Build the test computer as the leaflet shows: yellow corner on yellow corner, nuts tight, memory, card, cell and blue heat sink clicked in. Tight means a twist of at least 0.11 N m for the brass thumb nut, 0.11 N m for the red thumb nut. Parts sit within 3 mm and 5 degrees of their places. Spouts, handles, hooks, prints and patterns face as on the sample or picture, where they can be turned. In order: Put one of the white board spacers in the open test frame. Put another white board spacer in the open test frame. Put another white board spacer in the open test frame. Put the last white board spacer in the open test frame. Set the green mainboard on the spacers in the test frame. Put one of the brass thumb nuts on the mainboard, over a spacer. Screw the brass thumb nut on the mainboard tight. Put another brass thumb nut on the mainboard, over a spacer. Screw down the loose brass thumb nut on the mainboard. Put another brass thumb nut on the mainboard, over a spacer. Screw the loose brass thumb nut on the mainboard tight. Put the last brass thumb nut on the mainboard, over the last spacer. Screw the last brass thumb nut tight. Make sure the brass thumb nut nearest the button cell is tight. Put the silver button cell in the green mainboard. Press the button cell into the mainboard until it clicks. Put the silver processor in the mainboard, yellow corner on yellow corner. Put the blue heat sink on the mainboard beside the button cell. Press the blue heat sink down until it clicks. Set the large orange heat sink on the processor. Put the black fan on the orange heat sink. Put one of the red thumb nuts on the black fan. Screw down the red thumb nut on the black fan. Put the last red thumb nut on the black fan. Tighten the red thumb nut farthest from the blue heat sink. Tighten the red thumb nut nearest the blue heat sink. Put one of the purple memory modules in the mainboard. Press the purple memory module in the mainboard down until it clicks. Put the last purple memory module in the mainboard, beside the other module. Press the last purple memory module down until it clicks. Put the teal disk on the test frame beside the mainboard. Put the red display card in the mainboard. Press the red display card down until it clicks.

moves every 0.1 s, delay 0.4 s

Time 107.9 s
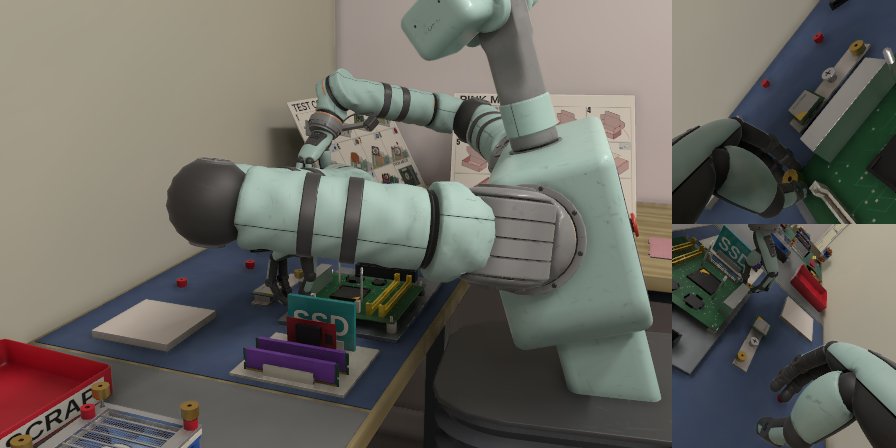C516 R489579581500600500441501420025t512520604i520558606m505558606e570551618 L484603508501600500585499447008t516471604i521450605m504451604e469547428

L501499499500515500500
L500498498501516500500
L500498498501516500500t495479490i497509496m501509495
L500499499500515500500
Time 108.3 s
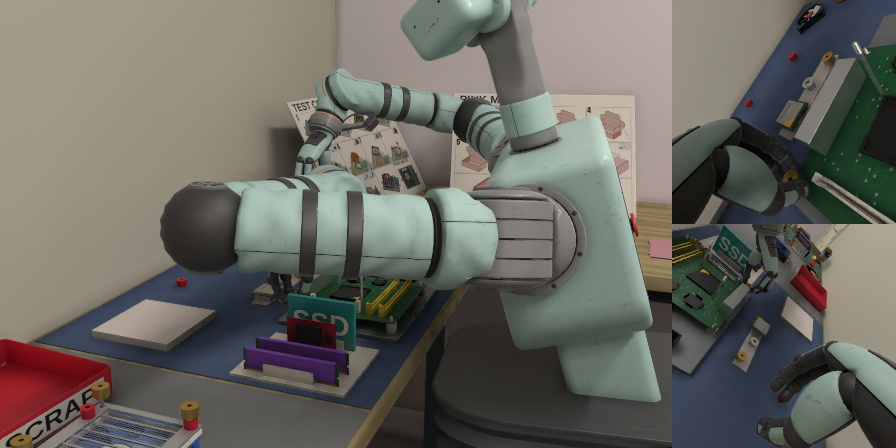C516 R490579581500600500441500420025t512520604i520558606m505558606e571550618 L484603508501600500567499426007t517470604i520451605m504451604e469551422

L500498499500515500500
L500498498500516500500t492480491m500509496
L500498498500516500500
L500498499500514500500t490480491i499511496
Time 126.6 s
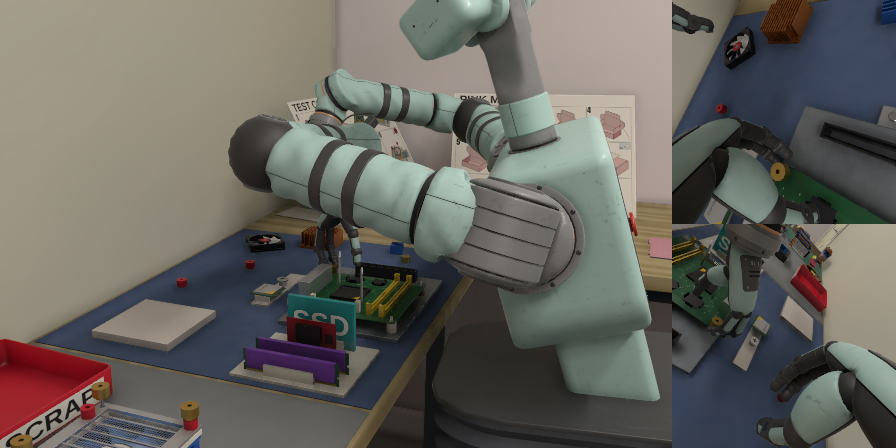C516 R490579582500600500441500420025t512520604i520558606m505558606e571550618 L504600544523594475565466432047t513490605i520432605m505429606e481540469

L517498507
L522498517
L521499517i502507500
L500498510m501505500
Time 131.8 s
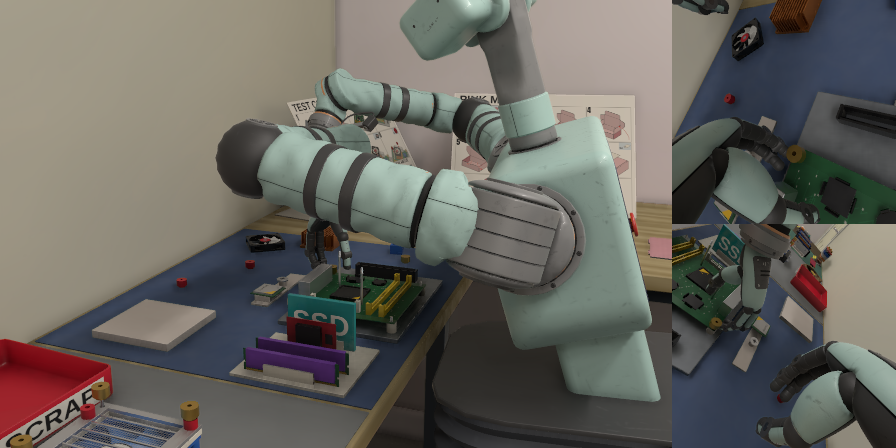C516 R489579581501600500441501420025t512520604i520558606m505558606e571550617 L501600540523594476566466432049t513490605i520426605m503431605e479539466

L485499475i500499500m501501500
L501498478
L514498497
L520498512
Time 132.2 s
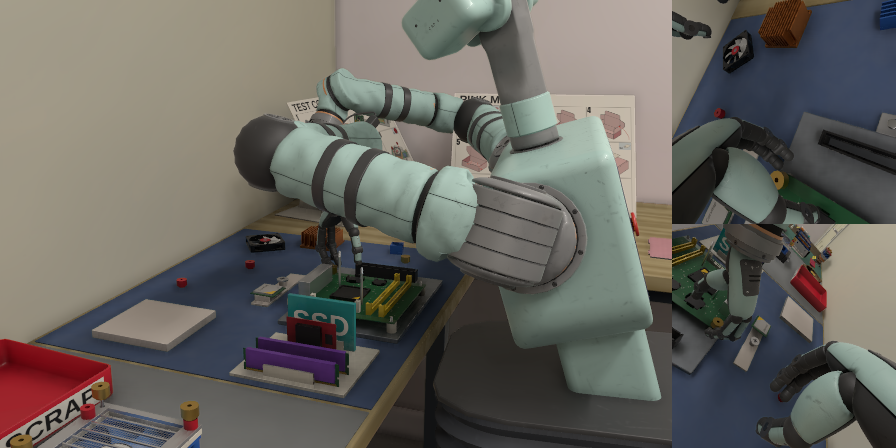C516 R490579581500600500441500420025t512520604i520558606m505558606e570550617 L500600544524594475565466432045t513490605i520433605m505431605e479541467

L524498518i502506500
L513498515i501509501m501501500
L489499507i500503500m502508499
L478499492i500501500
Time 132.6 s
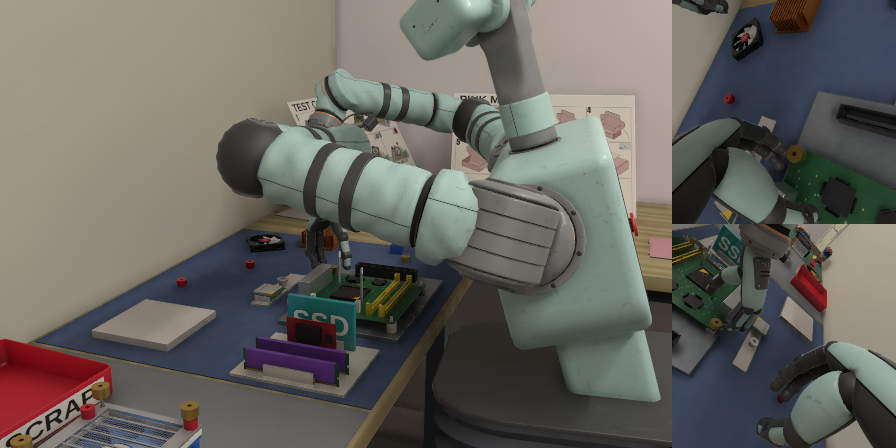C516 R489579581501600500441501420025t512520604i520558606m505558606e571550617 L501600540523594476566466432049t513490605i519425605m504431606e479539466

L486499475i500499500m500501500
L501498478e491502484
L513498497m500499500
L520499512
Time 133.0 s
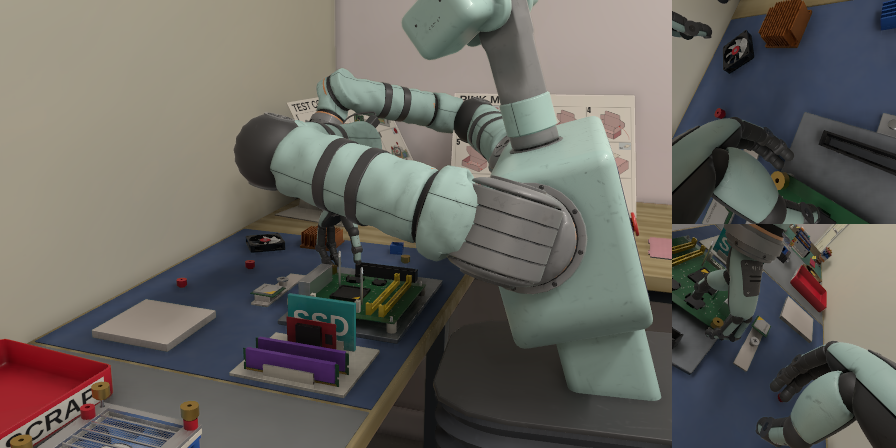C516 R490579581500600500441500420025t512520604i520558606m505558606e570550617 L499600543524594475565466432045t513490605i520433605m506432605e479540467

L524499517i501507500
L513498515i500509500m501499501
L492499510m506504500
L480499495500501499500i500501500m503507500
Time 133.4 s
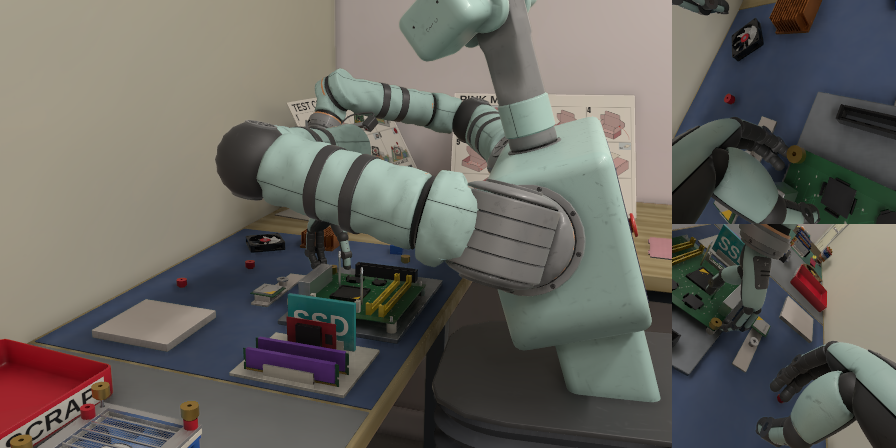C516 R489579581501600500441501420025t512520604i520558606m505558606e571550618 L500600539524594476565466432049t513490605i519425605m505432605e479540466

L486499476i500498500m501502500
L500499477
L512499496
L520498512i500503500
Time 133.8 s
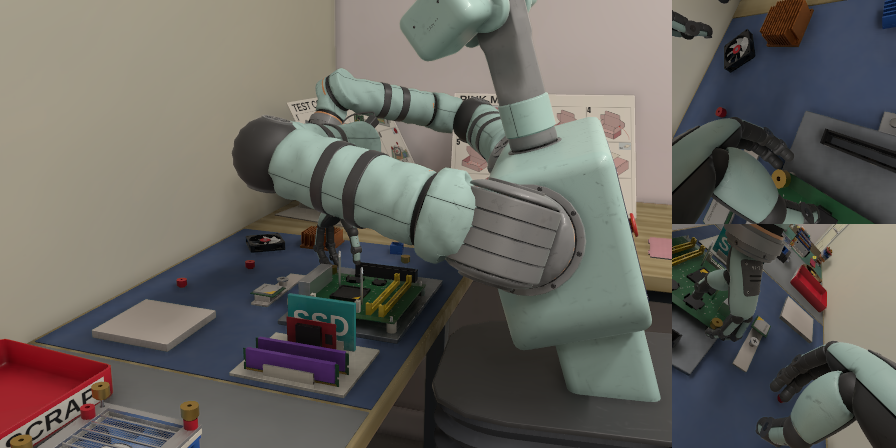C516 R490579582500600500441500420025t512520604i520558606m505558606e571550618 L500600544524594475565466432045t513490605i520434605m505431605e479541467

L525498518i502506500
L514498515i502509500
L493498512i500507500m506499500
L485499510i500503500m508500500
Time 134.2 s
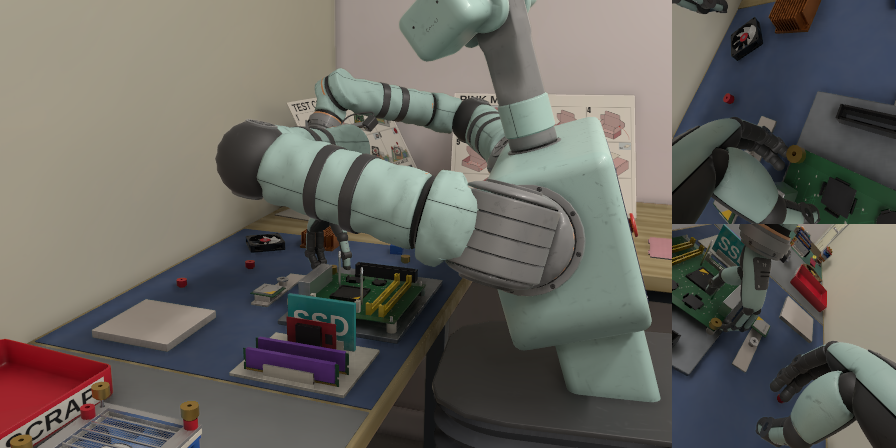C516 R489579581501600501441501419025t512520604i520558606m505558606e570550617 L501600540524594475565466432049t513490605i519425605m504433605e479539466

L490499504i500499500m505500499
Lm502500500
Lm500500499
Lm499500500
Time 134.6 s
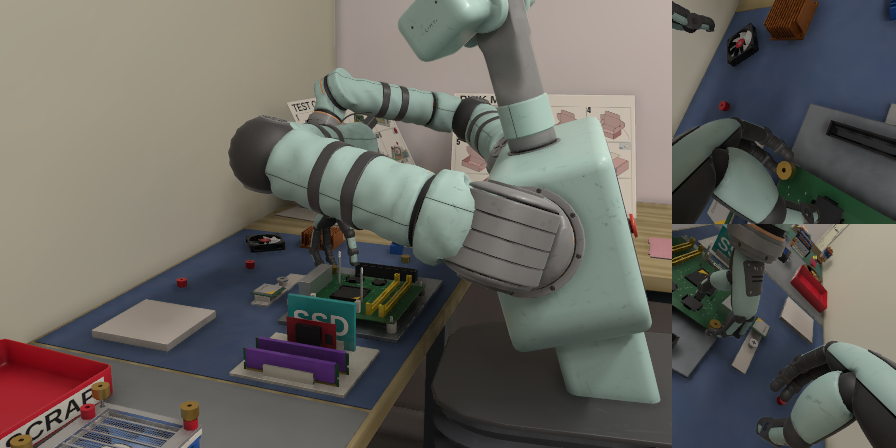C516 R490579581500600501441501420025t512520604i520558606m505558606e571550617 L500600544524594475565465433045t513490605i520434605m504432606e480541469

hold
hold
L501499501
L501499500
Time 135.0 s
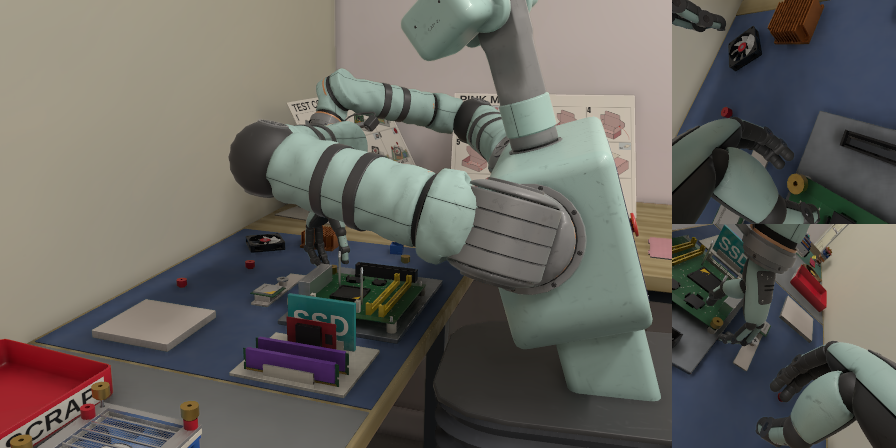C516 R489579581500600500441501420025t512520604i520558606m505558606e570551618 L498600544524594475565465432045t513490605i520433605m506432605e480541468

hold
hold
hold
L500498482
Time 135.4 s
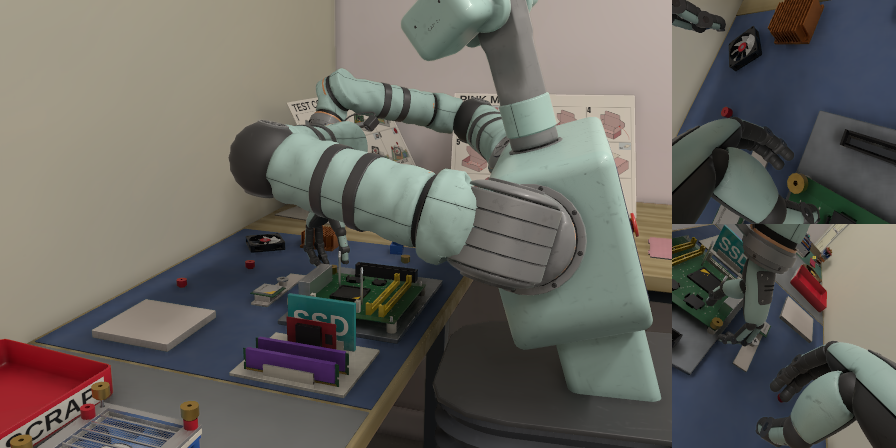C516 R490579581500600500441501420025t512520604i520558606m505558606e570551618 L498600545524594475565465432045t513490605i520432605m506432605e480541469

L501498470
L508498484
L516498505
L522499515i500505500
L522499517i501509500
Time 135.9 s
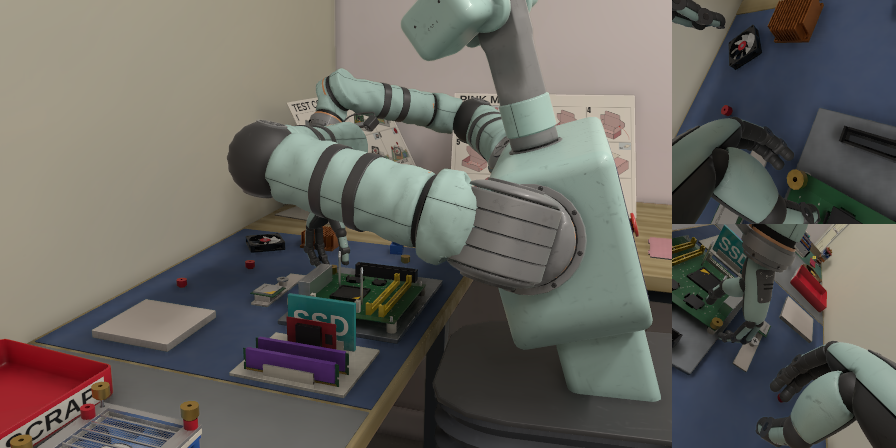C516 R490579581500600500441500420025t512520604i520558606m505558606e570551618 L498600538524594475565466432046t513490605i521430605m506432605e477540463

L503498513i500509500m503499501
L486498507m507500501
L485499491i500500501m505502500
L494499475i500498500e486505476
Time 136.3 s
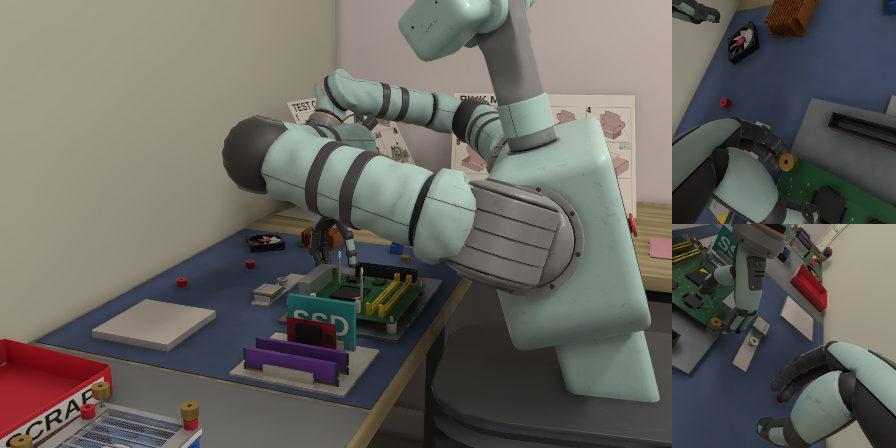C516 R489579581501600501441501419025t512520604i520558606m505558606e570550617 L502600541523594475566466433047t513490605i520428605m499432605e481538468

L506498484
L516499503
L522499515
L521499517i501509500
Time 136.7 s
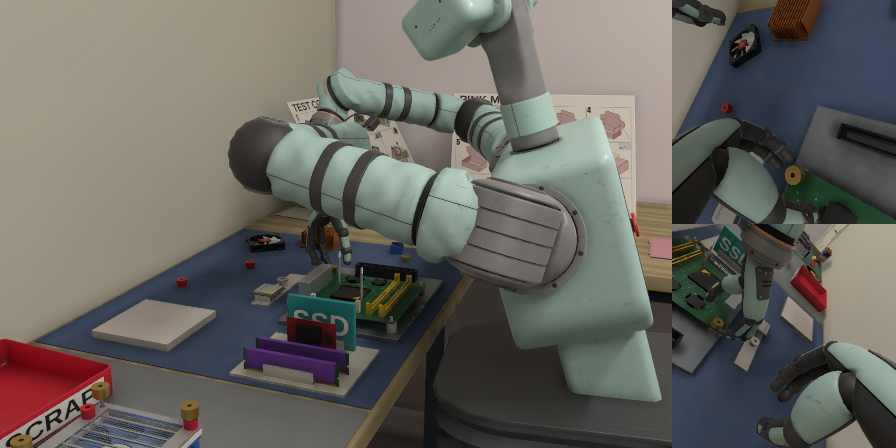C516 R490580582500600500440500420025t512520604i520558606m505558606e571551618 L498600539524594475565466432047t513490605i521430606m505432605e477540463

L503498513i500509500m503499500
L486498511i500506500m507499500
L486499507i500502500m505500500
Li500499500m502500500
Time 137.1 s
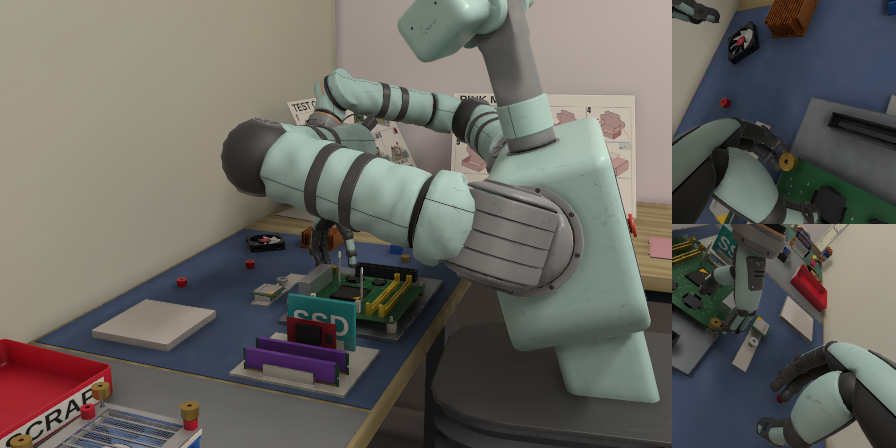C516 R489579581501600501441501419025t512520604i520558606m505558606e570550617 L502600541523594475566466433047t513490605i520428605m499433605e480539468

Li500497500
hold
hold
hold
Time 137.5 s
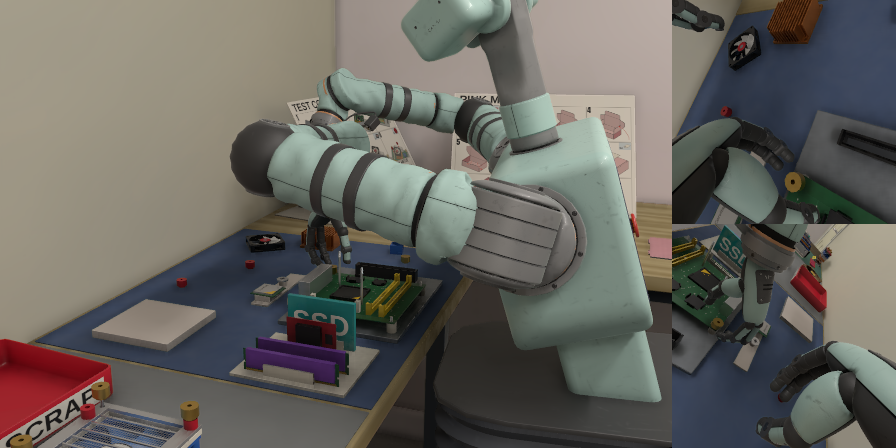C516 R490580582500600500441500420025t512520604i520558606m505558606e571551618 L498600545524594475565465432044t513490605i520435605m505431605e480541468

L501500499503492506500t499495500i500506500m500506500
L501502497507484512500t499489500i500511500m500511500
L503501496508482514500t500495499i500502500m500502499
L503501496508482513500t501480495i499509498m499509497
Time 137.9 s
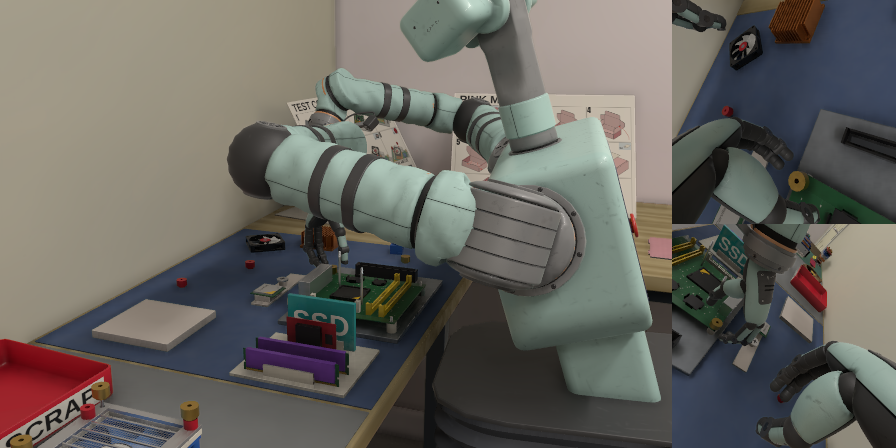C516 R490579581500600500441501420025t512520604i520558606m505558606e570551618 L498600544524594475565465432046t513490605i520432605m506431605e480541468

L502502497509482512500t500498500i500503500m500503500
L501502497510483511500t500498501
L501500498506489507500i500499501
Lt502484495i499507498m499507497
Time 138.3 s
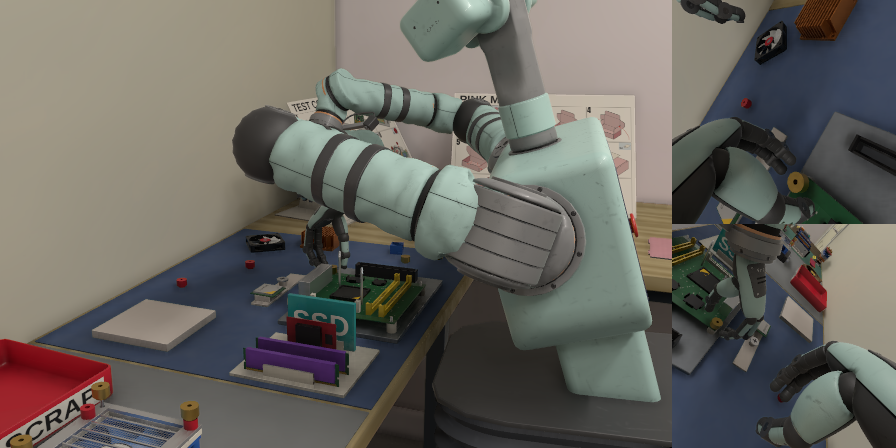C516 R490579581500600500441501420025t512520604i520558606m505558606e570551618 L498601544512599488583484446032t513483604i520439605m506438605e483534471

Lt504467486i498516495m499515494
L501499498t500502500i500500501m500500501
Lt499506502i501495502
Lt499499500i500499501m500497502
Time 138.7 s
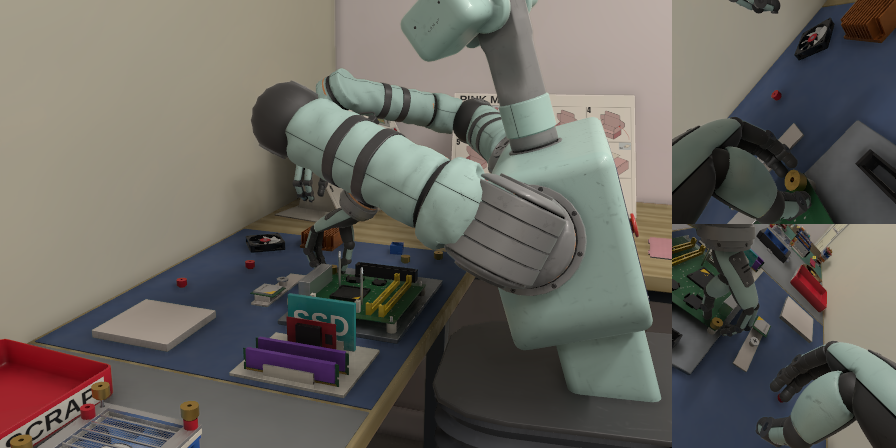C516 R490579581500600500441501420025t512520604i520558606m505558606e570551618 L498602544500600500593500463024t513478605i520442605m506442605e487530474

Lt501486496i499506498m500506498
Lt502478492i499511497m499511496
hold
Li499509497
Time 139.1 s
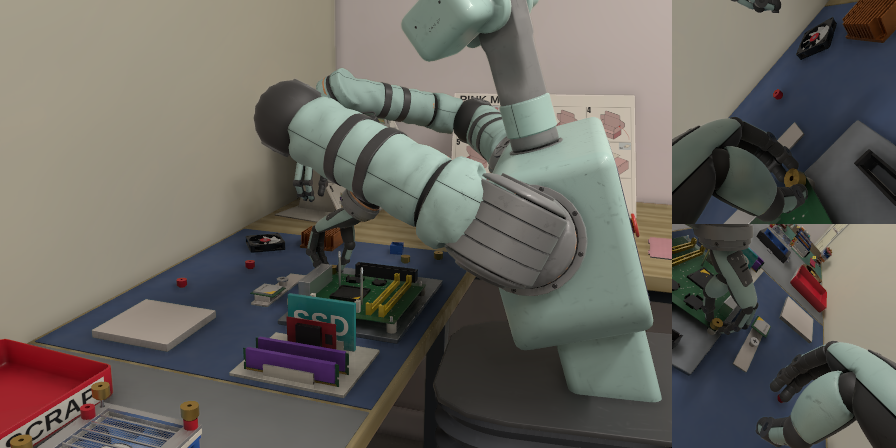C516 R490579581500600500441501420025t512520604i520558606m505558606e570551617 L498602544500600500593500463019t513475604i520444605m505444605e487530474

Lm500505498
hold
Lt501482493
hold
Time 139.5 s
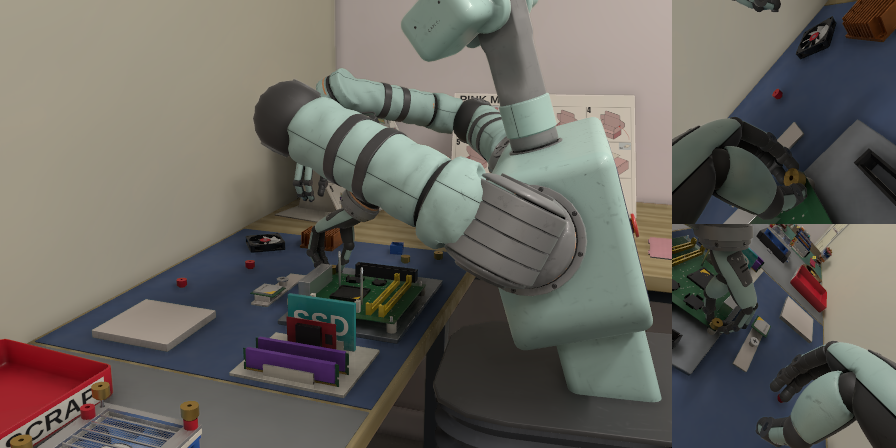C516 R490579581500600500441501420025t512520604i520558606m505558606e570551618 L498602543500600500593500463009t513471603i520448605m504450603e487530474

hold
L500498500500507500500
L500498500500514500500
L500498499501517500500
L500498500501518500500e485517485
L500498500500517500500
L500498500500517500500
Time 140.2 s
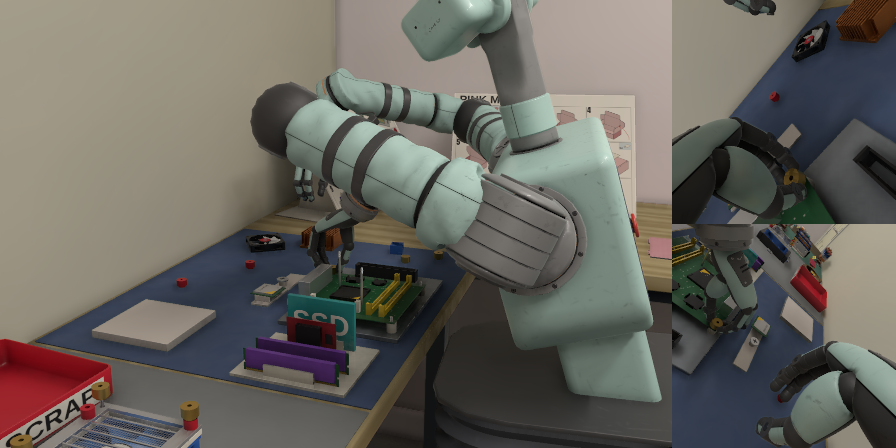C516 R490579581500600500441501420025t512520604i520558606m505558606e570551618 L498602543500600500589500454009t514471604i520448604m504451603e485531472

L501498501500518500500
L501498501501518500500t498481492i499510497m501502499
L501498501501517500500
L502498501500517500500
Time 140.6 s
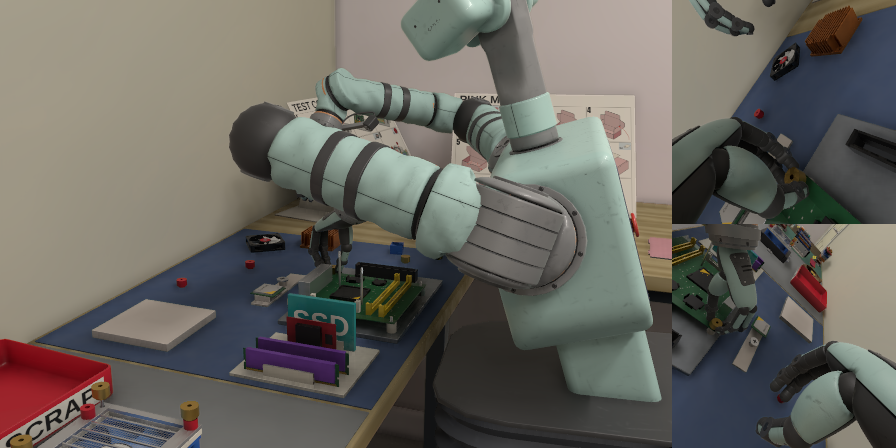C516 R490579581500600500441501419025t512520604i520558606m505558606e570551617 L498602543500600500574500433009t515471604i519447605m504452603e479537465

L503498501500518500500
L503498502501518499500m500500501
L503498502501518499500
L503498502500518500500
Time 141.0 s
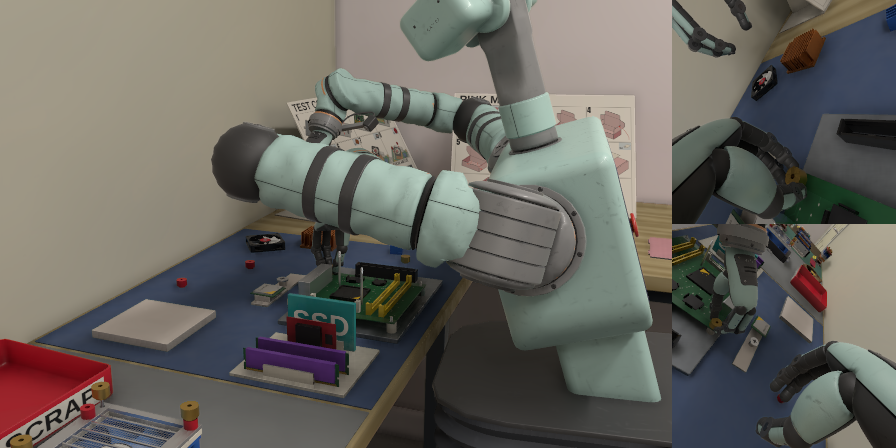C516 R489579581500600500441501420025t512520604i520558606m505558606e570551618 L497602543500600500554500416008t514470603i520447605m505453602e475541460

L504498502500518500500
L504498501500516500500
L504498501501510500500t498482493i498512496m501497501
L504498502501504499500
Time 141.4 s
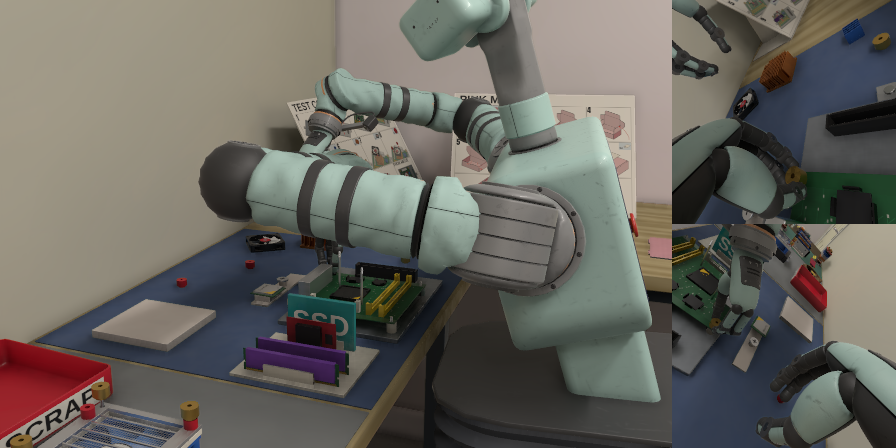C516 R489579581500600501441501420025t512520604i520558606m505558606e571550617 L497602543500600500530500405008t514471604i520447605m504454603e473546455

hold
Lt496482492
L504498502500501500500t497486495i499509497
Lt499495498i500503499m500499500
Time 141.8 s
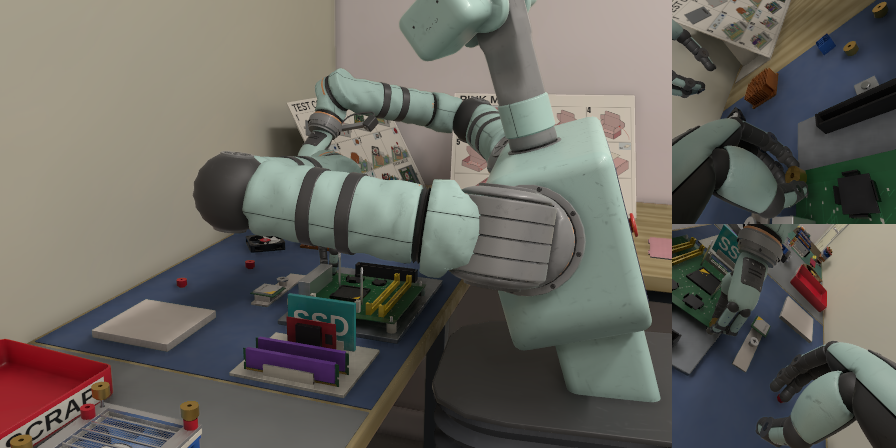C516 R489579581500600501441501420025t512520604i520558606m505558606e571550618 L497603543500600500516500401007t516471604i520446605m504455602e472548453

Lt500501500i500499500
Lt500501500m500498500
Lt499501500i500498500m500497500
Lt499501500i500497500m500496501
Lt499502499i500497500m500494501
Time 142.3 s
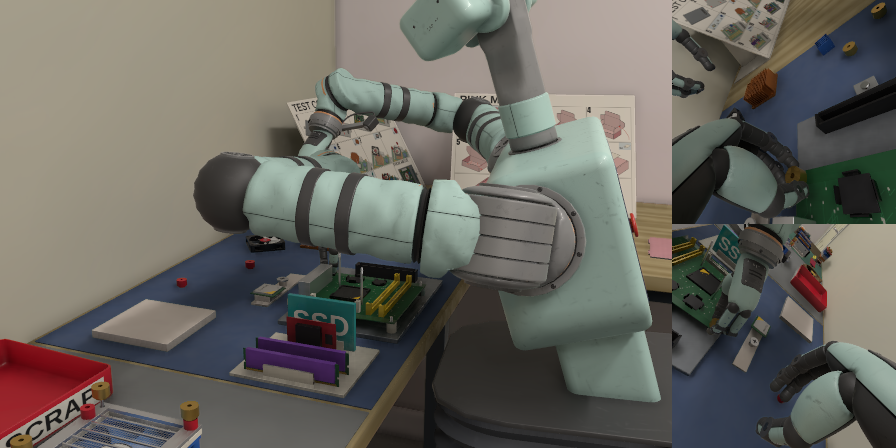C516 R489579581500600501441501420025t512520604i520558606m505558606e571550618 L497603543500600500516500401009t516472604i520446605m504455602e472548453

L503498499i500499500m500496501
Li500501500m500497500
hold
hold
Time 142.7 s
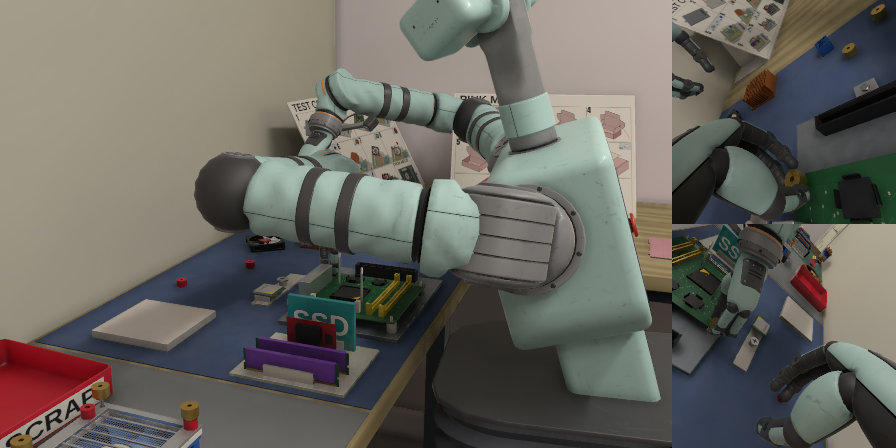C516 R490579581500600500441501420025t512520604i520558606m505558606e571550618 L498602544500600500515500401015t516475604i520443605m504452603e472548453

Lt500500501
L501498499500497500500m500501500
L501499499500481500500
L501499499500463500500m500502500
L501498499500456500500
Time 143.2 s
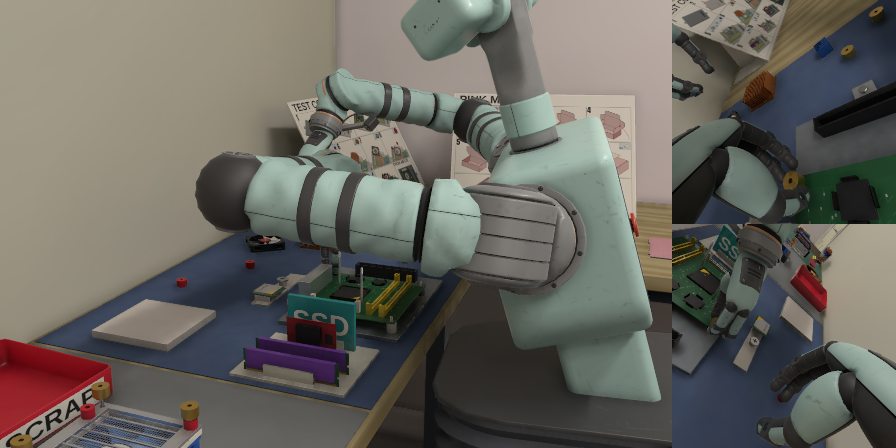C516 R490579581500600500441501420025t512520604i520558606m505558606e570551618 L498602544500600500515500401017t515475603i520444605m504448603e472548453

L502498499500455500500
L501498499500455501500
L501498499500458501500
L501498499500474501500m500502499
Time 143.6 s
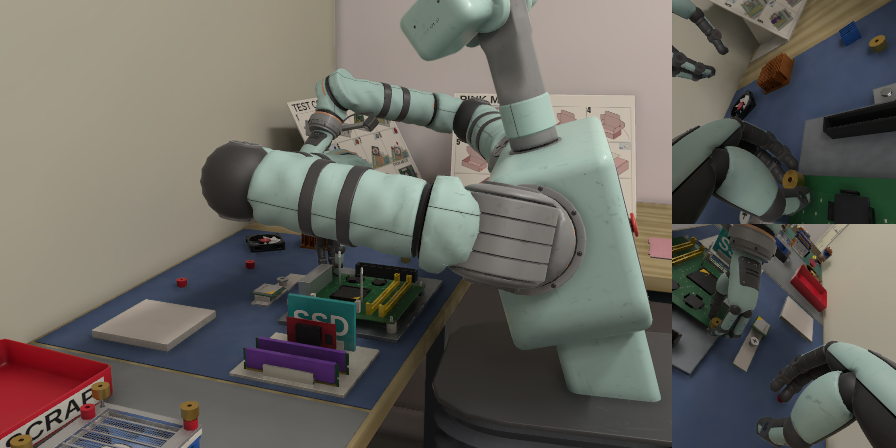C516 R489579581500600500441501420025t512520604i520558606m505558606e570550618 L498603544501600500551500414016t515476604i520444605m504449603e476541461

L501497498500491501500
L501498498m500502499
hold
Lt497499500i500502500m502496502
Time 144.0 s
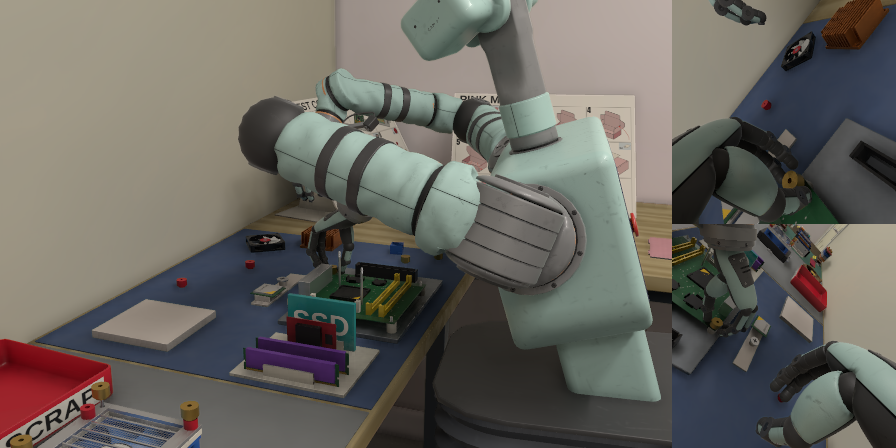C516 R490579581500600500441501420025t512520604i520558606m505558606e570551617 L498603544500600501593500462016t515476604i520444605m504449603e486532473

Lt497496500i500504500m502495502
hold
Li500504500m500498501
Lt500501500i500504500
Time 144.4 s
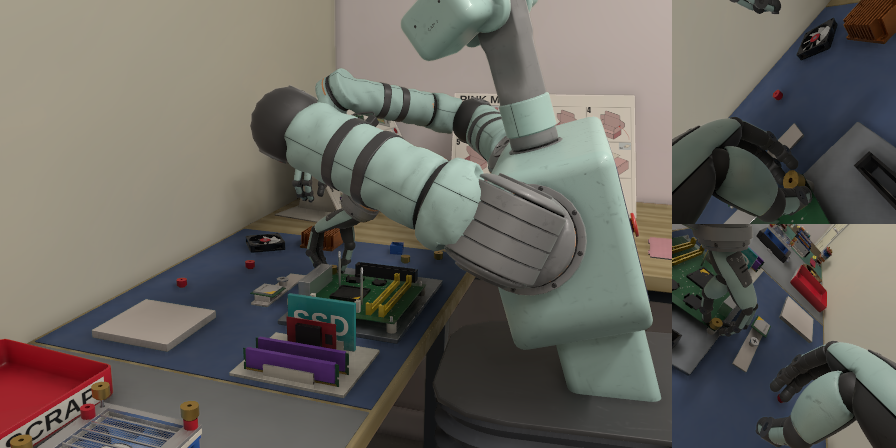C516 R489579581500600500441501420025t512520604i520558606m505558606e570551617 L498602544500600501593500464016t515475604i520444605m504449603e486531474

Lt500496499i500501500m500502500
Lt501488496i499504498m500505498
hold
Li499504499m500504499
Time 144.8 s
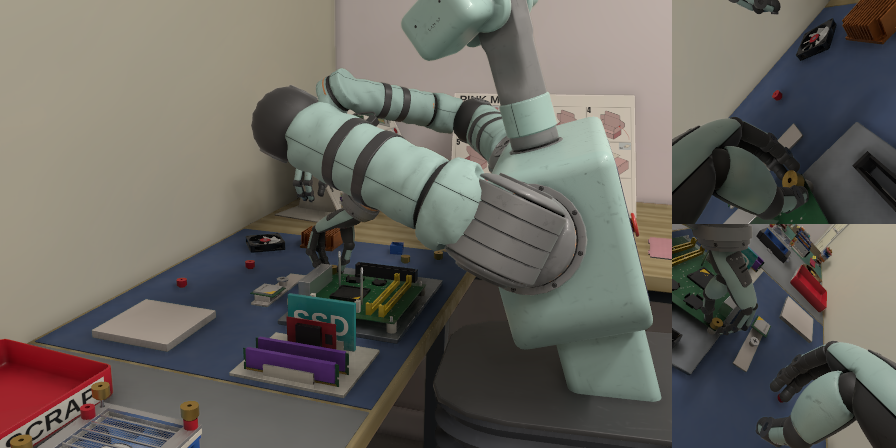C516 R490579581500600500441501420025t512520604i520558606m505558606e570551618 L498602544500600501593500464014t513473604i520449605m505445605e486531474

Lt501487496i499505498m500505498
Lt501485495i499507498m500506498
Lt502483494i499508497m499507497
Lt502480492i499509497m499508497
L500498499500501500500t503477490i498510496m499509496
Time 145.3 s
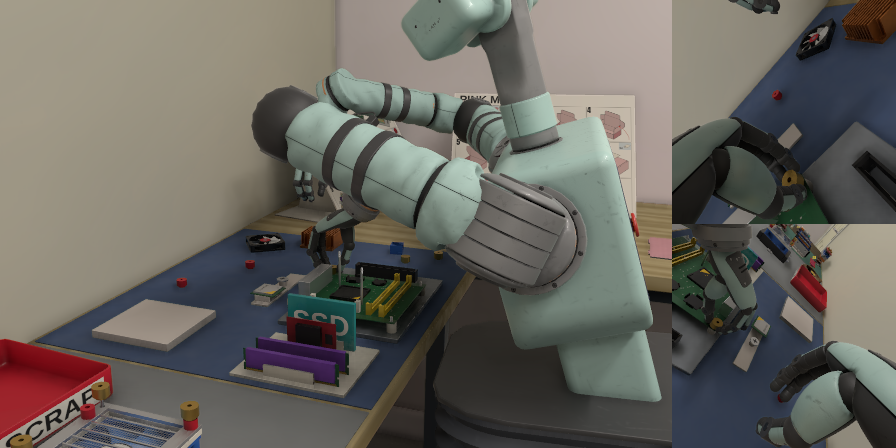C516 R490579581500600500441501420025t512520604i520558606m505558606e570551618 L498603544500600501593500464010t513471604i520450605m505448604e486531474

L500498499500507500500
L500498498500513500500t503477490i498510496m500509496
L499498498500515500500t502477490
L499498499500515500500i498511496
L500498499500515500500
L500498499500516500500
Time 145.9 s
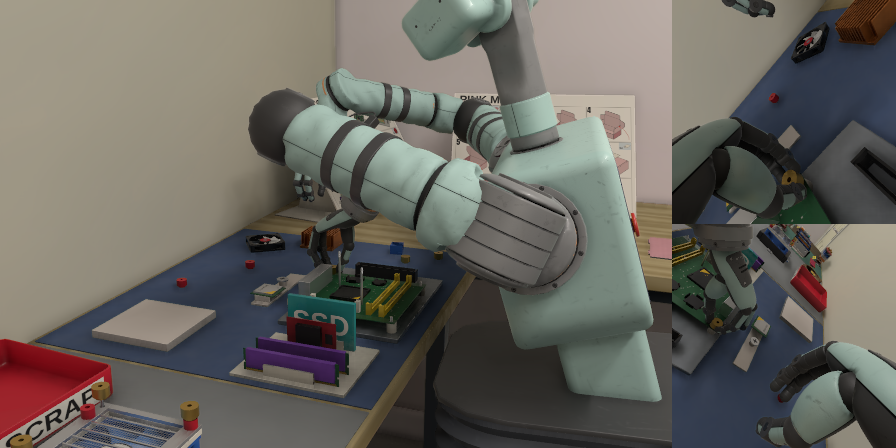C516 R490579581500600500441500420025t512520604i520558606m505558606e570551617 L498603544500600500589500454008t514470604i520450605m505449604e484533472

L500498499500516500500
L500498499500516500500t497477490m500507497
L500498499501516500500
L500498499501516500500
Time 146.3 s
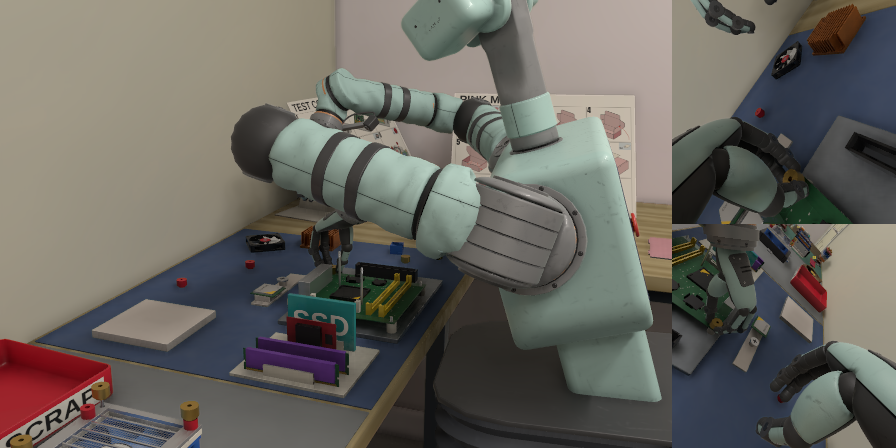C516 R490579581500600500441501420025t512520604i520558606m505558606e570551617 L498603544500600500576500435008t516470604i520450605m505450604e480537466

L500498499500515500500t495478490
L499498499500516500500
L499498498500516500500
L499498498500515500500t493479490m500508496
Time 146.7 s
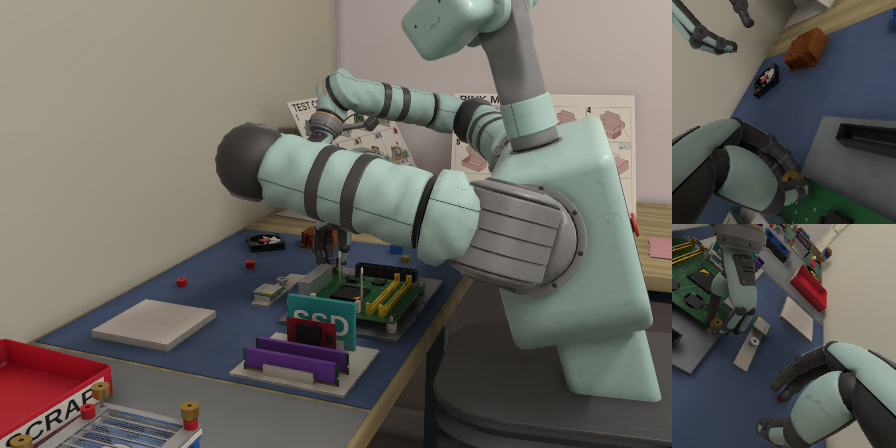C516 R490579581500600500441500420025t512520604i520558606m505558606e570551618 L498603544500600500558500419007t518469604i520450605m505450604e476542461

L499497499501516499500
L499497499501515500500t491481491
L499497498500509500500
L499497499500503500500
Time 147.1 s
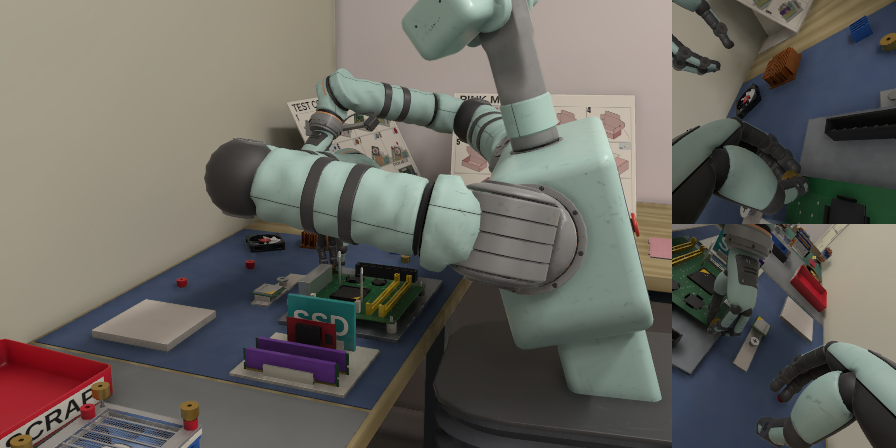C516 R490579581500600500441500420025t512520604i520558606m505558606e570551618 L498602544500600500535500406005t519468603i520451605m504449604e474545456

Lt489481491m501509496
hold
Lt494486494i499507497m501506497
Lt496495498i500503499m500502499
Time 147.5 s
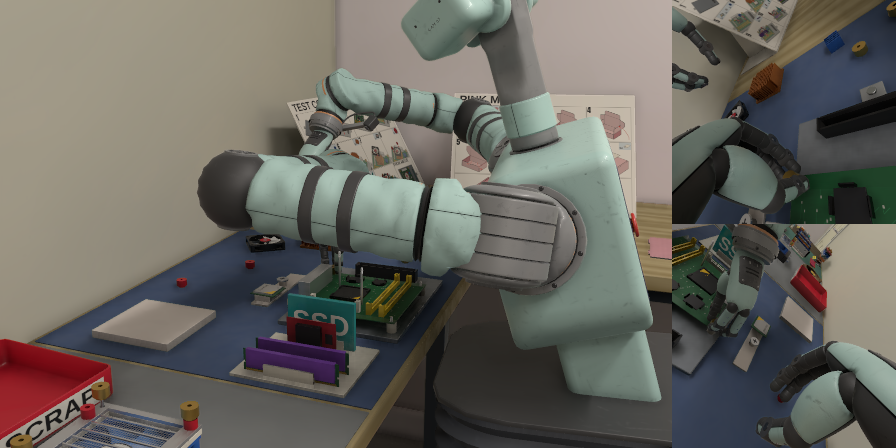C516 R490579581500600500441500420025t512520604i520558606m505558606e570551617 L498602544500600500524500403005t519468603i520451604m504450604e473547454

Lt500501500i500499500m499500500
Lt499501500i500499500m499499500
L500498498t499501500i499498500m500497500
Lt498502500i500498500m500497500
Lt498504500i500496500m500495500
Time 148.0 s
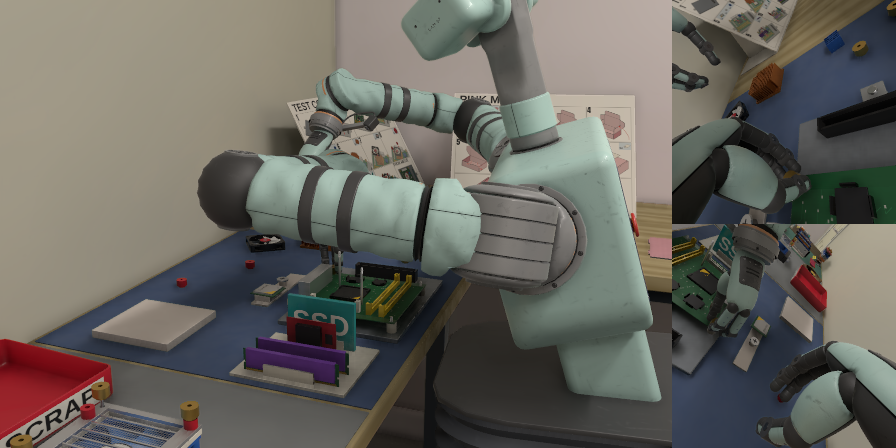C516 R490579581500600500441501420025t512520604i520558606m505558606e570551617 L498602544500600500524500403007t521469604i520450605m504449604e472547454

hold
Lt498503500m500499500
Lt498502500i499500500m500501500
Lt496503500i500499500m501501500
L501498499t495503501m501499501
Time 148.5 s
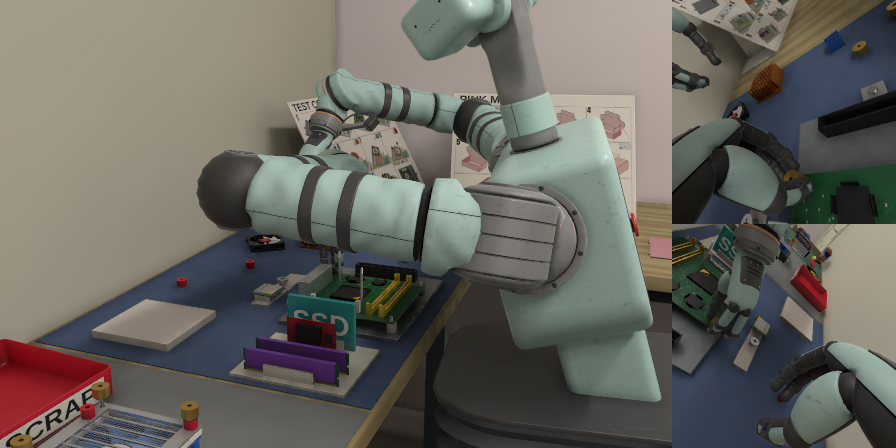C516 R489579581500600500441501420025t512520604i520558606m505558606e570551617 L498602544500600500524500403015t520473604i520446605m504444604e472547454

L501498499500497500500
L501499499500482500500t497502501
L501499499500467500500t498501500
L501498499500460500500
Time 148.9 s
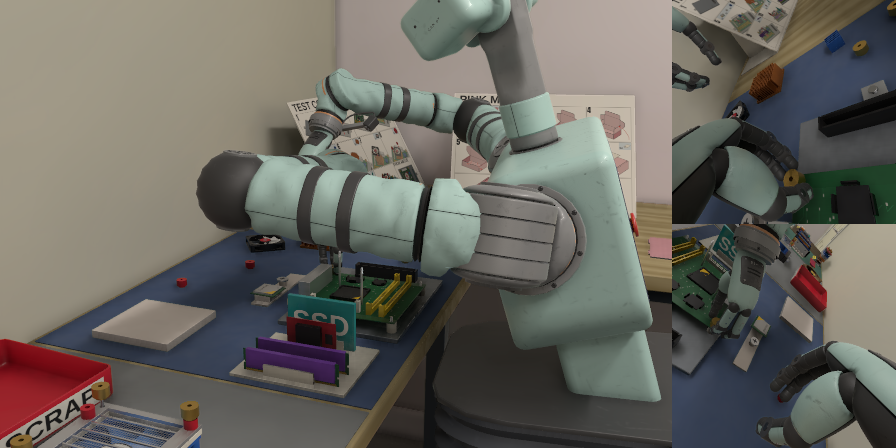C516 R490579581500600500441501420025t512520604i520558606m505558606e570551617 L498602544500600500524500403018t516476604i520445605m505445604e472547454

L501497499500459500500
L501498500500459501500i500499500
L501498499500461501500
L501498499500476501500
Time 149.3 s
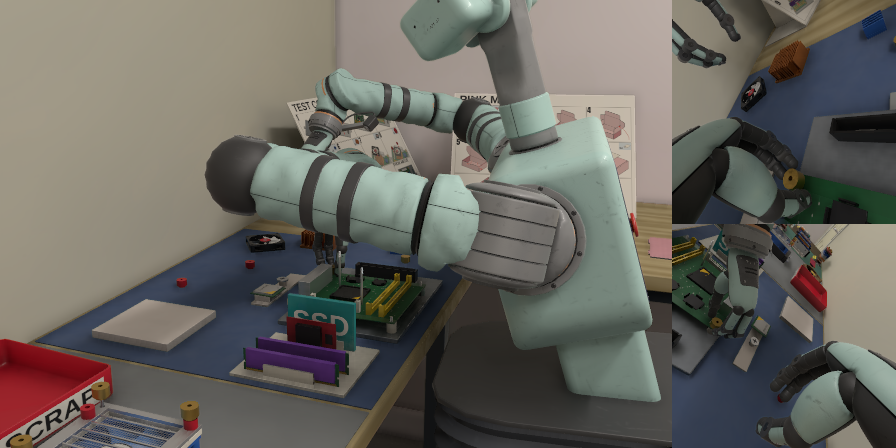C516 R490579581500600500441501420025t512520604i520558606m505558606e570550618 L498602544501600500562499422021t513478604i520444605m505444605e476541461

L501498499
L500498498500499500500
hold
hold
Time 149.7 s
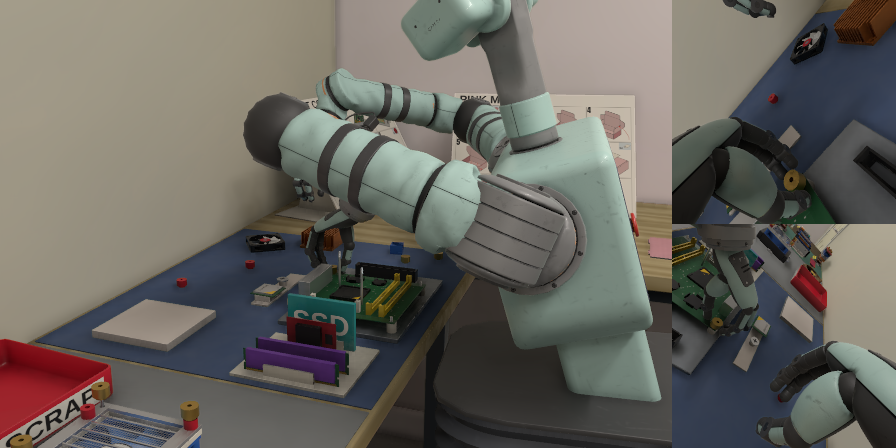C516 R490579581500600500441500420025t512520604i520558606m505558606e570551617 L498602544500600500593500463022t513478604i520443605m505444605e485532473

hold
Lt500495500i500504500m501505500
Li500509500
Li500504500m500505500
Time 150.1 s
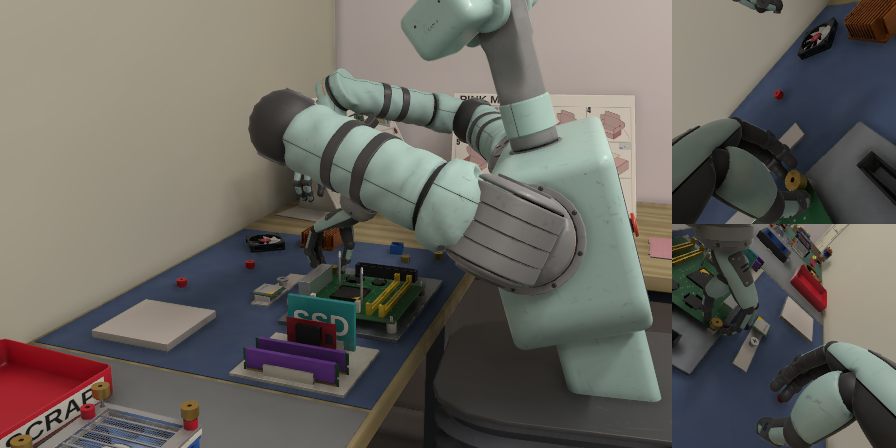C516 R489579581500600500441501420025t512520604i520558606m505558606e570551617 L498602544500600500593500464022t513478604i520443605m505444605e486532473

Lt500496500i500504500m500505500
Lt500497499i499500499m500502499
Lt500493498i499503499m500503498
Lt501488496i499505498m499504497
